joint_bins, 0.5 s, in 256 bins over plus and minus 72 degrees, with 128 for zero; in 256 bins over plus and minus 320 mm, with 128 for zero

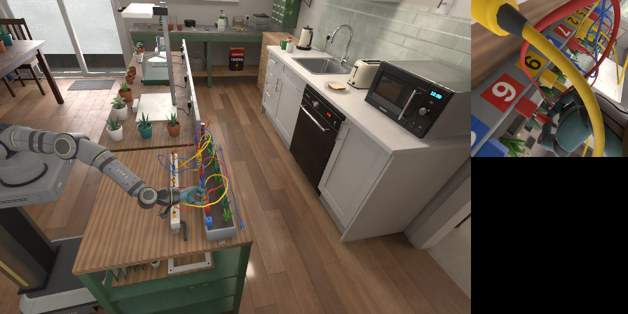R joints 16 81 -33 44 -43 -48 -17, 743 -263 913, 82 -50 -27, 52 85 2, 2, tips 13 29 90, 15 48 92, 6 38 53. Torso joints 562. Base. Camera 665 -833 1595, 22 75 -63, 97 -24 6

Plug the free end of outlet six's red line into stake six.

129 129 128 127 128 128 128 0 128 131 125 129 125 125 128 128 128 128 128 128 128
